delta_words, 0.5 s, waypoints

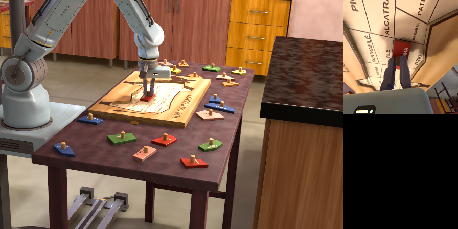R -59 536 1673, 0 100 1, -99 0 -11, 11. Base. Camera 575, 2 35 94, 100 -5 0

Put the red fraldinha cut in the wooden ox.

R down 1 open 15
